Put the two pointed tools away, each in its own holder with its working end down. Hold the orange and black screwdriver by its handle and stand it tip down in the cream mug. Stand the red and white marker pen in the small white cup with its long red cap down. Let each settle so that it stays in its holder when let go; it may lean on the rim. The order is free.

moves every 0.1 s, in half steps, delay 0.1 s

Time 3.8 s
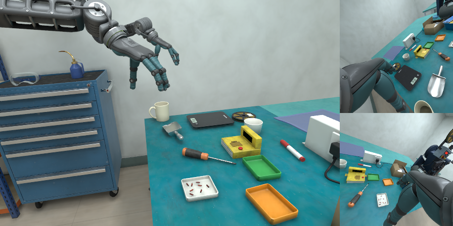C521 R483529394512599504586491449096t515488623i521606624m504606625r487607622e369467381 L494530519502600492403504526096t515512623i521394624m504394625r487393622e398487587

hold
B501500498
B505500492
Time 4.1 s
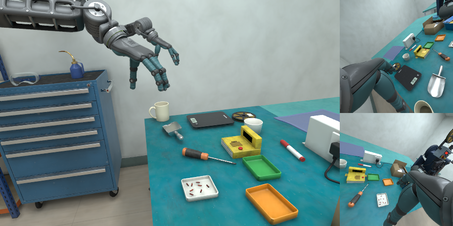C521 R483529394512599504586491449096t515488623i521606624m504606625r487607622e369467381 L494530519502600492403504526096t515512623i521394624m504394625r487393622e398487587

B510500484
B516500476
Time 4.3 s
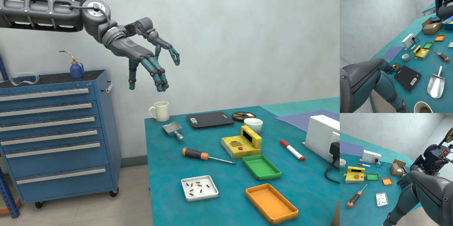C521 R483529392512599503585491448096t515488623i521606624m504606625r487607622e369467381 L495530517502600492404504527096t515512623i521394624m504394625r487393622e400487587

B521501468
B527501461
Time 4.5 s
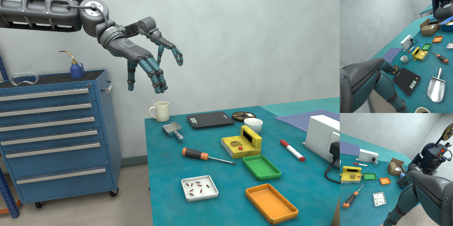C521 R482529388513599503583491445096t515488623i521606624m504606625r487607622e368467381 L499530512502600492405504531096t515512623i521394624m504394625r487393622e406487586

B532502454
B537504448
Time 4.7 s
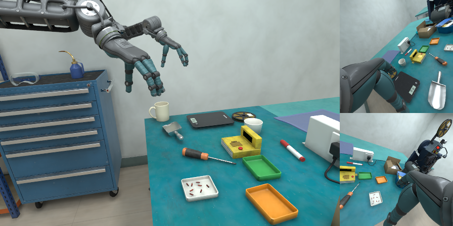C521 R481529382513599502579491439096t515488623i521606624m504606625r487607622e366467382 L506530505501600492407504537096t515512623i521394624m504394625r487393622e417487584

B541506442
B546508436
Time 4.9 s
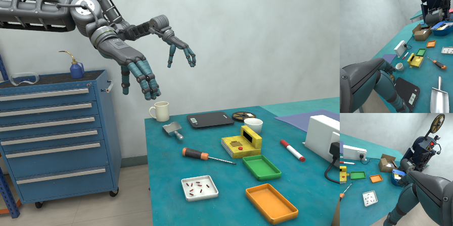C521 R479529376513599501574491433096t515488623i521606624m504606625r487607622e365467385 L514530496501600492411504545096t515512623i521394624m504394625r487393622e431487582

B550511431
B553516427
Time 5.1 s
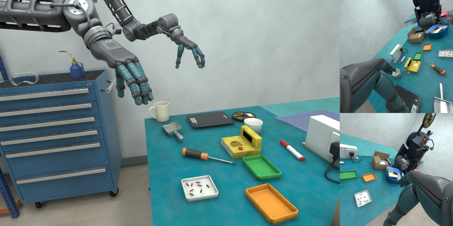C521 R476529368513599500567491426096t515488623i521606624m504606625r487607622e363467389 L523530484500600492416504553096t515512623i521394624m504394625r487393622e448487579

B556520424
B558523421
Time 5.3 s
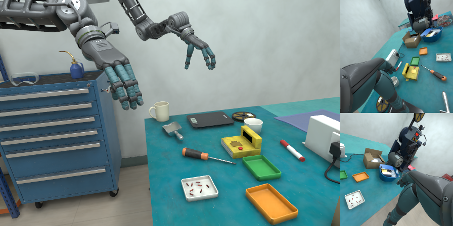C521 R472529362513599498558491419096t515488623i521606624m504606625r487607622e362467395 L532530472499600492422504563096t515512623i521394624m504394625r487393622e468487574

B558528419
B557532418
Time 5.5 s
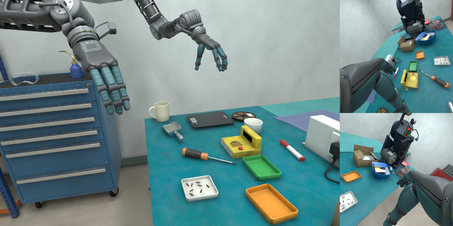C521 R468529357513599497547491412096t515488623i521606624m504606625r487607622e363467402 L541530458498600492430504572096t515512623i521394624m504394625r487393622e489487568

B556536418
B553539418
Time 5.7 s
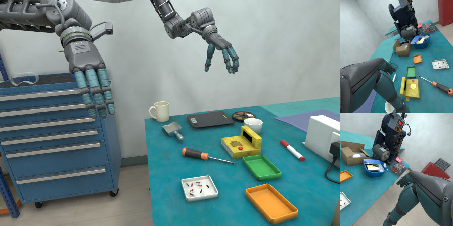C521 R463529355512599495536491407096t515488623i521606624m504606625r487607622e364467412 L548530447497600492440504580096t515512623i521394624m504394625r487393622e510487561

B549541419
B545543421
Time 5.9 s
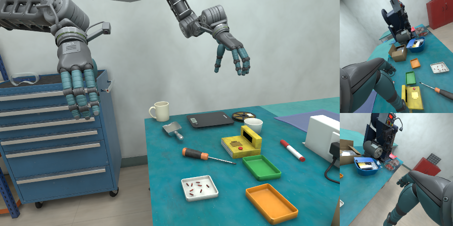C521 R457529355511599494524491403096t515488623i521606624m504606625r487607622e367467424 L553530435496600493450504587096t515512623i521394624m504394625r487393622e530487553

B540544424
B535544427
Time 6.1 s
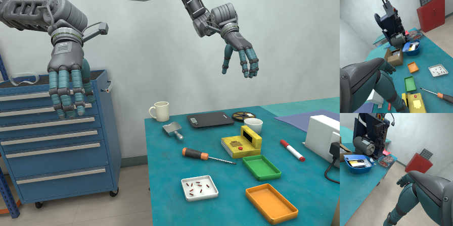C521 R451529357511599492512491401096t515488623i521606624m504606625r487607622e370467437 L556530425495600493461504592096t515512623i521394624m504394625r487393622e548487544

B531542431
B526539436
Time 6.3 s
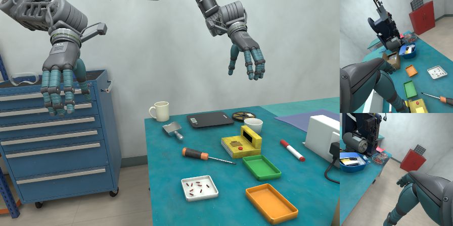C521 R446529362510599491501491400096t515488623i521606624m504606625r487607622e374467450 L558530418494600494472504596096t515512623i521394624m504394625r487393622e563487537

B521537441
B517533447
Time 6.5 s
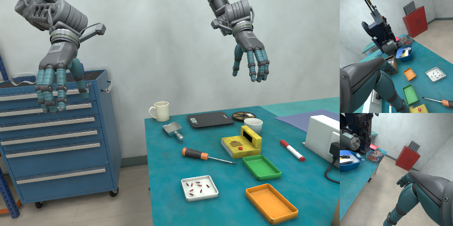C521 R441529367509599490492491401096t515488623i521606624m504606625r487607622e379467461 L558530412494600494481504598096t515512623i521394624m504394625r487393622e575487529

B513529454
B510525461
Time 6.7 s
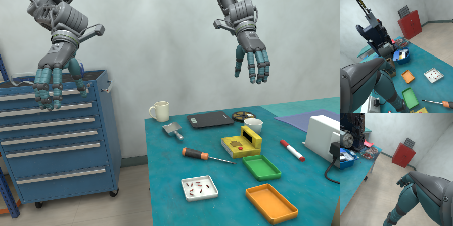C521 R438529372508599490484491402096t515488623i521606624m504606625r487607622e383467471 L557530408493600495489504599096t515512623i521394624m504394625r487393622e584487522

B508520468
B505515475
